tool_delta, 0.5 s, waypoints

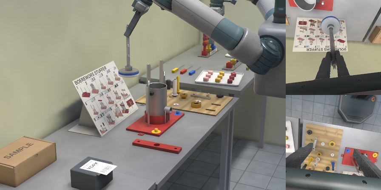R 370 499 2360, 0 100 0, -43 0 -90, 128. L -71 419 2111, -48 87 10, -21 -1 -98, 16. Camera 884, 0 32 95, 100 0 0

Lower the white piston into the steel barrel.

R500500500500500500500 L587404436506499510485
